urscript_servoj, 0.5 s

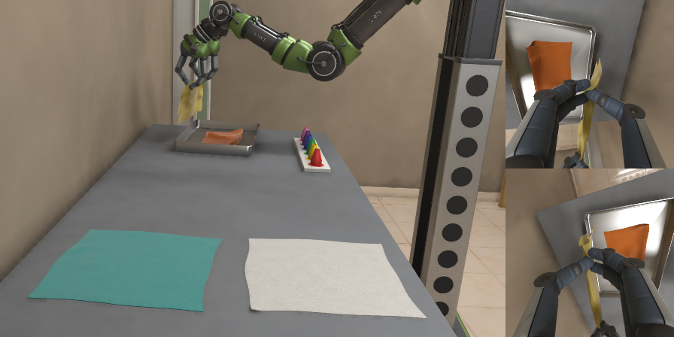R joints -13 34 82 -12 -70 -165, 737 -99 194, 14 0 -99, -99 6 -13, 0, tips 0 -4 140, 12 6 144, -12 6 144. L joints -13 35 81 -12 -70 -165, 738 94 194, 14 0 -99, 99 5 14, 0, tips 0 4 141, 12 -7 144, -12 -7 144. Torso joints 675. Base. Camera 398 1665 397, 8 -96 -28, -99 -10 5
servoj([-0.2221, 0.6014, 1.4292, -0.2131, -1.2198, -2.8734]) # right
rq_move(255) # right
set_thumb([0.000, -0.004, 0.140]) # right
set_index([0.012, 0.006, 0.144]) # right
set_middle([-0.012, 0.006, 0.144]) # right
servoj([-0.2326, 0.6079, 1.4191, -0.2148, -1.2157, -2.8713]) # left
rq_move(255) # left
set_thumb([0.000, 0.004, 0.141]) # left
set_index([0.012, -0.007, 0.144]) # left
set_middle([-0.012, -0.007, 0.144]) # left
set_torso([0.675])
set_base([0.000, 0.000, 0.0000])

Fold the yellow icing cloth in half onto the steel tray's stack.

set_thumb([0.000, 0.013, 0.130]) # right
set_index([0.012, -0.009, 0.136]) # right
set_middle([-0.012, -0.010, 0.136]) # right
set_thumb([0.000, -0.014, 0.130]) # left
set_index([0.012, 0.008, 0.136]) # left
set_middle([-0.012, 0.010, 0.136]) # left
set_base([0.000, 0.000, -0.0002])
